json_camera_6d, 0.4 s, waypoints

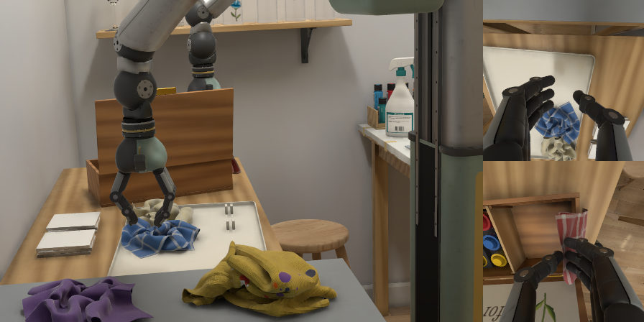R -96 -81 2074, 4 97 22, 93 -11 34, 0, tips 0 -9 144, 23 10 146, 0 9 146, -23 10 147. L -174 99 1400, 6 98 21, -100 6 -3, 29, tips 0 25 145, 23 -22 147, 0 -22 146, -23 -23 147. Base. Camera 511, -5 -98 -22
{"right": {"position": [-0.096, -0.081, 2.074], "rotation": [-0.356, -0.191, 0.915, 0.934, -0.114, 0.339], "gripper": 0.000, "thumb": [0.000, -0.009, 0.144], "index": [0.023, 0.010, 0.146], "middle": [0.000, 0.009, 0.146], "ring": [-0.023, 0.010, 0.147]}, "left": {"position": [-0.174, 0.099, 1.400], "rotation": [0.045, 0.205, -0.978, -0.997, 0.065, -0.033], "gripper": 0.029, "thumb": [0.000, 0.025, 0.145], "index": [0.023, -0.022, 0.147], "middle": [0.000, -0.022, 0.146], "ring": [-0.023, -0.023, 0.147]}, "base": [0.000, 0.000, 0.000]}

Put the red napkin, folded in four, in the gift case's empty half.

{"right": {"position": [-0.147, -0.025, 2.065], "rotation": [-0.356, -0.192, 0.914, 0.934, -0.112, 0.340], "gripper": 0.000, "thumb": [0.000, -0.007, 0.143], "index": [0.023, 0.009, 0.146], "middle": [0.000, 0.005, 0.145], "ring": [-0.023, 0.010, 0.147]}, "left": {"position": [-0.174, 0.099, 1.400], "rotation": [0.045, 0.207, -0.977, -0.997, 0.065, -0.032], "gripper": 0.029, "thumb": [0.000, 0.025, 0.145], "index": [0.023, -0.023, 0.147], "middle": [0.000, -0.022, 0.147], "ring": [-0.023, -0.022, 0.147]}, "base": [0.000, 0.000, 0.000]}
